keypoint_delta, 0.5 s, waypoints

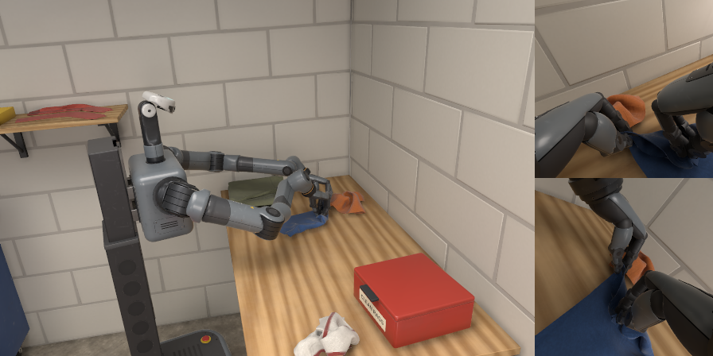R 171 822 1616, 2 100 2, 84 -2 54, 0, tips 15 39 124, 24 50 125, 6 51 126, -13 47 121. L 211 802 1700, 19 91 -37, -98 18 -7, 0, tips 15 -37 124, 24 -50 125, 6 -52 126, -13 -47 121. Base. Camera 844, -2 37 93, 100 6 0

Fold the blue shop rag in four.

R500470478501501513499499515t508542477i498477488m500484492r500501500 L478485502514492486514488486t508458477i498526487m500515492r499499500 B500500500
